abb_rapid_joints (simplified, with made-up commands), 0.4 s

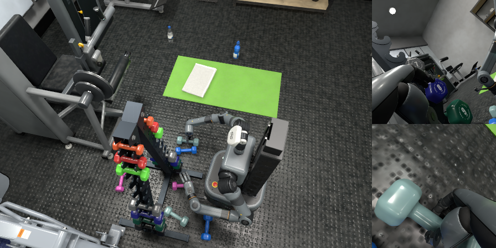R joints 29 41 -48 57 -130 64 -82, 517 -260 34, -10 49 -87, 15 -85 -50, 18, tips 17 32 123, 25 66 125, 6 67 124, -14 42 56. L joints -43 21 5 123 -61 53 79, 351 187 357, 53 -57 -62, -41 47 -78, 96, tips 17 13 122, 29 -106 123, 6 -107 125, -18 -107 121. Torso joints 80. Base. Camera 69 760 2234, 21 -47 -86, -94 -35 -4
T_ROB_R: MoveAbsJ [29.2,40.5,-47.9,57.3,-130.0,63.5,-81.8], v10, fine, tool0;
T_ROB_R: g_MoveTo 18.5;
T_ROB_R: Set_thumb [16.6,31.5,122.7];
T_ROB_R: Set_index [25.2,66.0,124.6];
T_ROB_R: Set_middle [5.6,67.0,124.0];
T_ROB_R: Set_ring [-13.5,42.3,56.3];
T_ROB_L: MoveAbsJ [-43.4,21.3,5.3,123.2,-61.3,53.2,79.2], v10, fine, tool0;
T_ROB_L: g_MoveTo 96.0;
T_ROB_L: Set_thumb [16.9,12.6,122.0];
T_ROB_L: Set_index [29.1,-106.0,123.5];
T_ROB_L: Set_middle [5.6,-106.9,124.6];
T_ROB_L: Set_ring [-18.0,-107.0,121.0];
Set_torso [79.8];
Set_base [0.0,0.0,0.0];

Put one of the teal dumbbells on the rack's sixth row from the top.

T_ROB_R: MoveAbsJ [28.2,50.2,-44.6,71.1,-122.1,70.6,-81.4], v200, fine, tool0;
T_ROB_R: g_MoveTo 4.2;
T_ROB_R: Set_thumb [19.8,56.4,112.4];
T_ROB_R: Set_index [24.3,51.6,120.3];
T_ROB_R: Set_middle [5.6,53.6,118.4];
T_ROB_R: Set_ring [-13.4,42.3,56.1];
T_ROB_L: MoveAbsJ [-43.5,21.1,5.3,123.2,-61.1,53.4,78.9], v10, fine, tool0;
Set_torso [80.7];
Set_base [0.0,0.0,-0.1];
